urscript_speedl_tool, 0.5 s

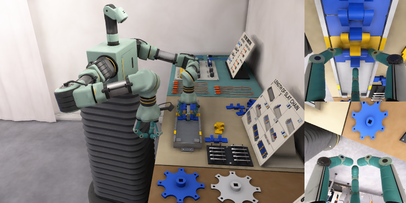R -33 593 858, 0 100 0, -27 0 -96, 12, tips 0 -14 132, 12 7 132, -12 7 133. L 174 757 1290, -1 100 -4, 91 2 41, 68, tips 0 43 146, 39 -21 146, -33 -18 146. Base. Camera 807, -2 45 89, 100 4 0

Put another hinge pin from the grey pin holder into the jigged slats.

speedl(in_tool([0.000, 0.000, 0.000, 0.00, 0.00, 0.00]), a=5) # right
rq_move(234) # right
set_thumb([0.000, 0.000, 0.000]) # right
set_index([0.000, 0.000, 0.000]) # right
set_middle([0.000, 0.000, 0.000]) # right
speedl(in_tool([0.037, 0.027, -0.088, 0.00, 0.00, 0.01]), a=5) # left
rq_move(128) # left
set_thumb([0.000, 0.003, 0.000]) # left
set_index([-0.002, 0.000, 0.000]) # left
set_middle([-0.007, -0.006, 0.000]) # left
set_base([0.000, 0.000, 0.000])
